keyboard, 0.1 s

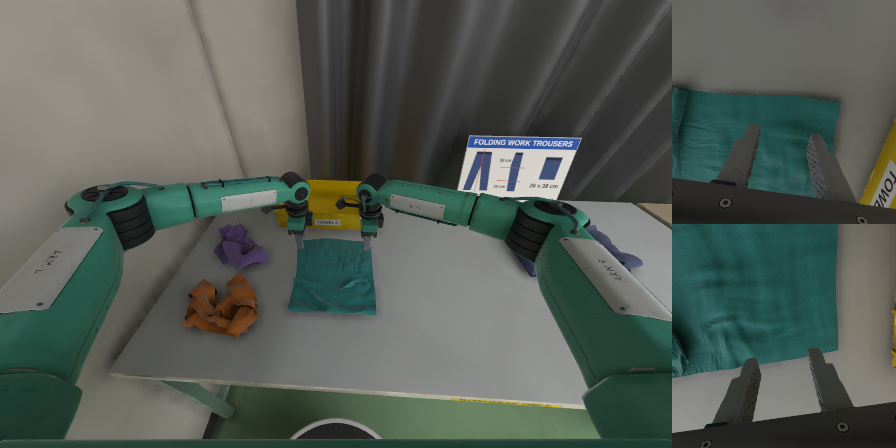R 101 564 532, 0 100 -1, 5 1 100, 44. L -117 560 537, 0 100 0, 6 0 100, 43. Base. Head 0 42. Camera 632, 0 67 74, 100 0 0

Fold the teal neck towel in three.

R> d1 f3 w7 L> f3 w6
